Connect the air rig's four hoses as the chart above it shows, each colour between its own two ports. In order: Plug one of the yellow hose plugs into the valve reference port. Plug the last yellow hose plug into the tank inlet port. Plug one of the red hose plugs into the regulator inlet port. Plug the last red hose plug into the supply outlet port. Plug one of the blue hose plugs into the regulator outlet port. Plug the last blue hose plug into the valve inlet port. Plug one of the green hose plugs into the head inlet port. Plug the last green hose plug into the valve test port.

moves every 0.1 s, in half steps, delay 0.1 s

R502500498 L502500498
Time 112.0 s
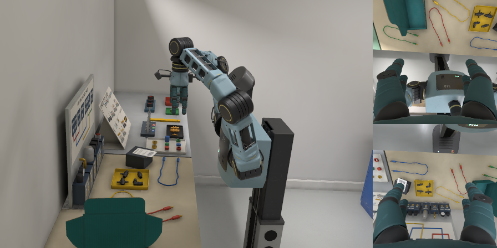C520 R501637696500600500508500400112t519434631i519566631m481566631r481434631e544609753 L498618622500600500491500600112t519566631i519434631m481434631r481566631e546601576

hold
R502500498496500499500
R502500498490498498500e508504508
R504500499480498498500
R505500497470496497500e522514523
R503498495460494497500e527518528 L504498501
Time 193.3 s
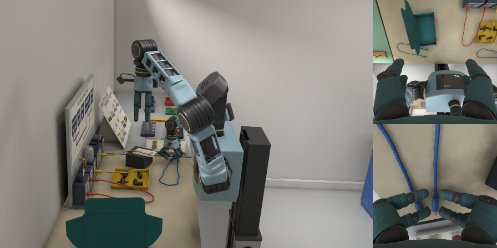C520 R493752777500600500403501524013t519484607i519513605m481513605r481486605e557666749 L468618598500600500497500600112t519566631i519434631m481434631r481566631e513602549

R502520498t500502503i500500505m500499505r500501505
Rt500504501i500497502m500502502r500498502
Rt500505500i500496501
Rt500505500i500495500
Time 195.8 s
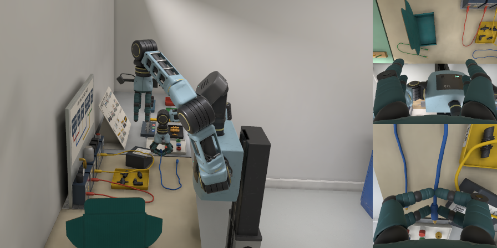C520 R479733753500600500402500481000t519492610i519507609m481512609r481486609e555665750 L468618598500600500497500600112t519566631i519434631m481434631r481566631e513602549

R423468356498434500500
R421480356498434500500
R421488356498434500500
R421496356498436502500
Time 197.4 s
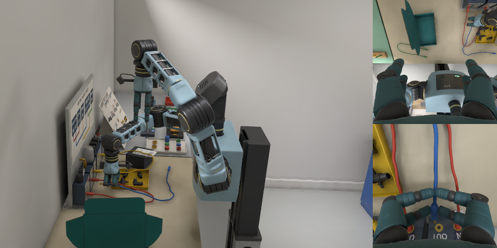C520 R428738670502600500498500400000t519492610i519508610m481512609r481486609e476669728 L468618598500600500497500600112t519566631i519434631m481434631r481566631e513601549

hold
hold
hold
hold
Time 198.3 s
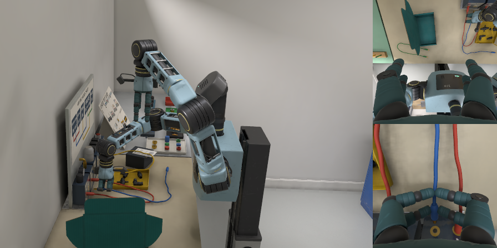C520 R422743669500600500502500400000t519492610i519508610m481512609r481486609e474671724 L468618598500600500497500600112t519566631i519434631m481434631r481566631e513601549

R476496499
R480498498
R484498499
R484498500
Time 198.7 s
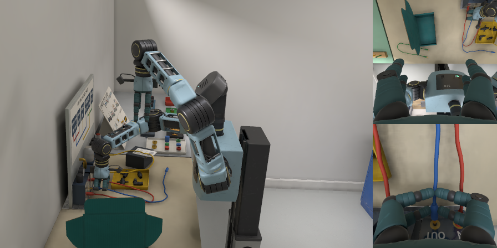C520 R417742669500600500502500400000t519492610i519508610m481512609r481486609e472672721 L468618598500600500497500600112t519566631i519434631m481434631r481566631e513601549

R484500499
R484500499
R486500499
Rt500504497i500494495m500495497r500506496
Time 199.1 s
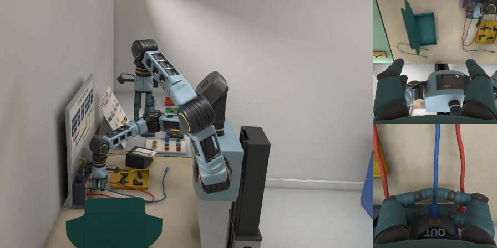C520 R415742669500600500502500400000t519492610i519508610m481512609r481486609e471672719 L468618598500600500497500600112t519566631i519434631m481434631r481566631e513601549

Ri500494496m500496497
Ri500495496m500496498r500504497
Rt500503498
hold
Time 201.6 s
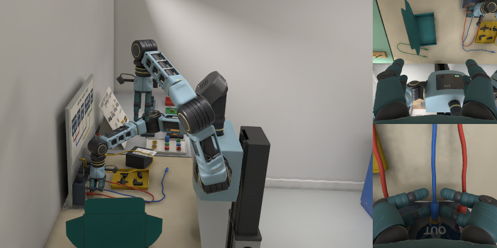C520 R413743669500600500502500400017t519483609i519517609m481517609r481483609e470672718 L468618598500600500497500600112t519566631i519434631m481434631r481566631e513601549

Rt500505500i500495500m500501500r500499500
Rt500505500i500495500
Rt500505500i500495500
Rt500505500i500495500
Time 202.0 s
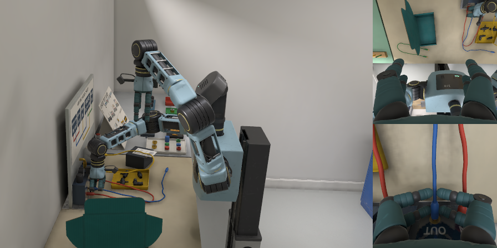C520 R413743669500600500502500400003t519491609i519510609m481514609r481485610e470672718 L468618598500600500497500600112t519566631i519434631m481434631r481566631e513601549

Rt500505500i500495500
Rt500501499i500497499
Rt500508492i500487489m500487491r500513491
Rt500515485i500479478m500478481r500522481
Rt500519480i500475469m500476474r500525473
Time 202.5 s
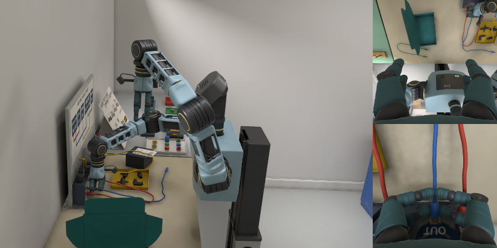C520 R413743669500600500502500400000t519493610i519507610m481513608r481486608e470672718 L468618598500600500497500600112t519566631i519434631m481434631r481566631e513601549

Rt500517483i500477474m500480480r500522478
Rt500515485i500479477m500482483r500520481
Rt500515486
Rt500514487i500480479m500483485r500519483
Rt500512489i500482482m500485488r500517486
Rt500511491i500484486m500488491r500514489
Rt500509493i500486489m500490493r500512492
Rt500507494i500489491m500493495r500509494
Rt500506496i500491494m500495497r500506496
Rt500504497i500494496m500498499r500503498
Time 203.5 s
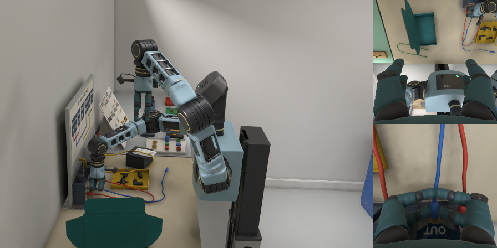C520 R413743669500600500502500400000t519494610i519507610m481511607r481488608e470672718 L468618598500600500497500600112t519566631i519434631m481434631r481566631e513601549

Rm500498499
R498500500t500504497i500494496
R492500500
R488500499
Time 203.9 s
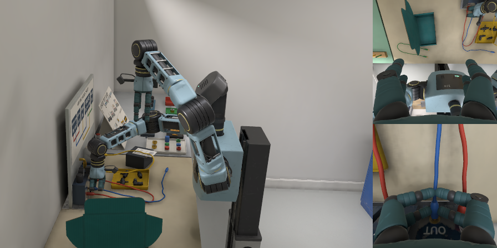C520 R413743669500600500502500400000t519493610i519508610m481512608r481487608e470672718 L468618598500600500497500600112t519566631i519434631m481434631r481566631e513601549

R482500498
R476500499
R471500500
R476502499
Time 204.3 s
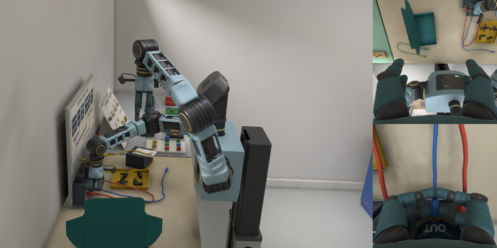C520 R411743669500600500503500400000t519494610i519507610m481512608r481487608e469673716 L468618598500600500497500600112t519566631i519434631m481434631r481566631e513601549

hold
R490500500
R510502500
R518502502
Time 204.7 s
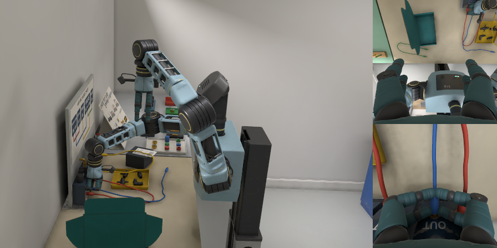C520 R410743669500600500502500400000t519494609i519507610m481512607r481488608e469673715 L468618598500600500497500600112t519566631i519434631m481434631r481566631e513601549

R520502500
hold
R516500500
hold
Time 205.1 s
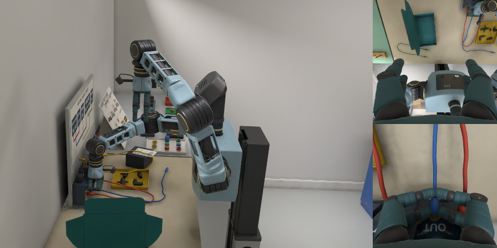C520 R411743669500600499502500400000t519494609i519507610m481512607r481488608e470673717 L467618598500600500497500600112t519566631i519434631m481434631r481566631e513601549

hold
hold
Rr500503499
hold
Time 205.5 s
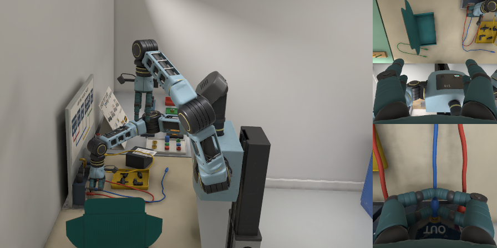C520 R413743669500600500502500400000t519495609i519506609m481511607r481488607e470673718 L468618598500600500497500600112t519566631i519434631m481434631r481566631e513601549

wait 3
Rt500502499i500497498m500500501r500501500
Rt500501499i500498498
Rt500500499i500499498
Rt500496500i500503499m500502501r500499501
Rt500491500i500508500m500504501r500496501
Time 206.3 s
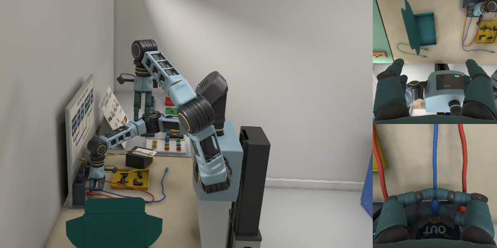C520 R413743669500600500502500400000t519494609i519507609m481511608r481488608e470673718 L468618598500600500497500600112t519566631i519434631m481434631r481566631e513601549

Rt500489500i500510500m500505501r500495501
Rt500492500m500505501r500495501
Rm500503501r500497501
R504498501t500499500i500501500
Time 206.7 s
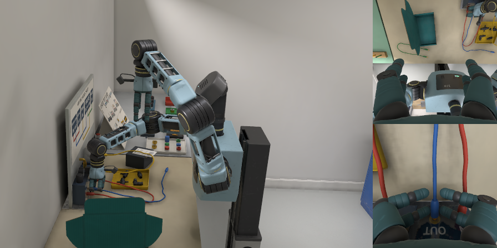C520 R413743669500600500502500400017t519483609i519516609m481516609r481483609e470673718 L468618598500600500497500600112t519566631i519434631m481434631r481566631e513601549

R508500500502498500500t500501500
R508502500t500505500i500495500m500495500r500505500
hold
Rt500505500i500495500m500495500r500505500
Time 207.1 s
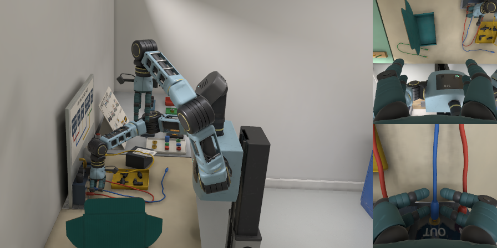C520 R413743669500600500503500400013t519485609i519515609m481515609r481485609e470673718 L468618598500600500497500600112t519566631i519434631m481434631r481566631e513601549

Rt500505500i500495500m500500499r500499500
Rt500505500i500495500m500500499
Rt500505500i500495500r500499499
Rt500505500i500495500
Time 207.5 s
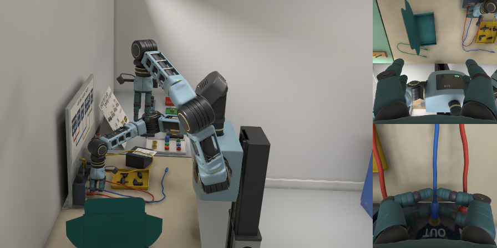C520 R413743669500600500503500400001t519491609i519509609m481514609r481485609e470673718 L468618598500600500497500600112t519566631i519434631m481434631r481566631e513601549

Rt500505500i500495500
Rt500502499i500494499
Rt500507494i500490492m500490494r500510494
Rt500514486i500481480m500481484r500520484
Rt500519479i500476469m500476474r500525474
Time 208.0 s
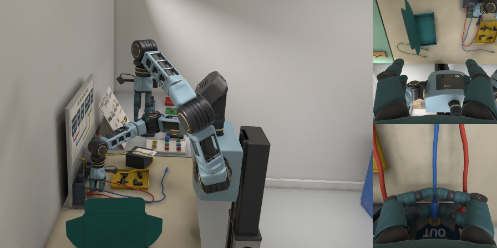C520 R413743669500600500503500400000t519493611i519507611m481513608r481486608e470673718 L468618598500600500497500600112t519566631i519434631m481434631r481566631e513601549

Ri500476469m500477475
Rt500516483i500477473m500479479r500522478
Rt500515485i500479477m500481482r500520481
Rt500514487i500481480m500483485r500518484
Rt500512489i500483483m500485488r500516487
Rt500510491i500485486m500488490r500514490
Rt500509493i500487489m500490493r500511492
Rt500507495i500490492m500493495r500509495
Rt500505496i500493494m500495497r500506496
Rt500504498i500495497m500498499r500503499
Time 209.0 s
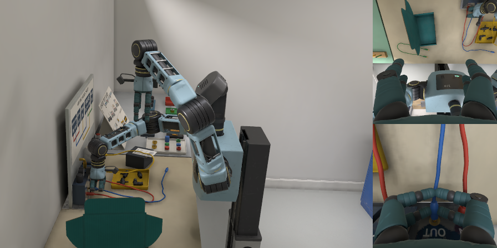C520 R413743669500600500503500400000t519494609i519507610m481511608r481487608e470673718 L468618598500600500497500600112t519566631i519434631m481434631r481566631e513601549

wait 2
Rt500504497i500494496r500504498
Ri500493495m500496497r500505497
R498500500t500505496i500492494m500495497
R490502500m500494497r500506497
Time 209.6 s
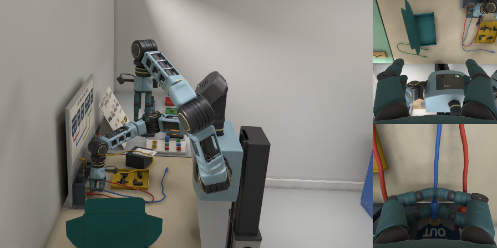C520 R413743669500600500503500400000t519494610i519508610m481512608r481486608e470673718 L468618598500600500497500600112t519566631i519434631m481434631r481566631e513601549

R484502499t500506495i500491493m500494496r500507496
R478500499m500493496
R473500500i500490493r500508496
R469500499t500507494i500489492m500492495r500508495
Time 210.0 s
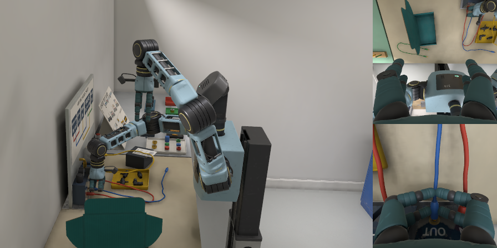C520 R413743669500600501503501400000t519494610i519508610m481512608r481487608e470673717 L469618598500600500497500600112t519566631i519434631m481434631r481566631e513601549

R471502500t500506495i500491493m500494496r500507496
R473502500t500504497i500494496m500497499r500504499
R487502501r500503499
R506504501
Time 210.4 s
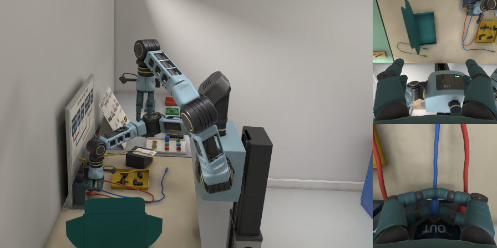C520 R411743669499600501503501400000t519494610i519507610m481511607r481487608e469673715 L470618598499600500497500600112t519566631i519434631m481434631r481566631e513602549

R514504501
R516504501
hold
R512502501
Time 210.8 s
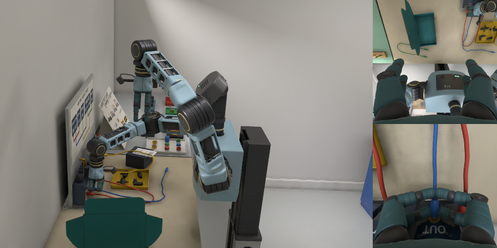C520 R412743669499600500504501400000t519494610i519508610m481512607r481487608e470673717 L467618598500600500497500600112t519566631i519434631m481434631r481566631e512602549

hold
hold
hold
hold
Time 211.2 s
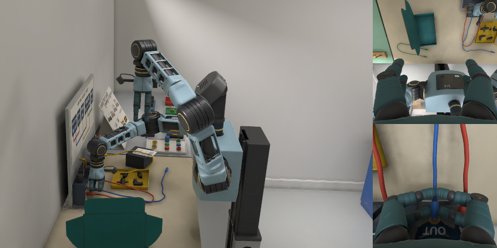C520 R412743669500600501503501400000t519494610i519508610m481512608r481487608e470673718 L467618598500600500497500600112t519566631i519434631m481434631r481566631e513601549

hold
hold
hold
R504498501
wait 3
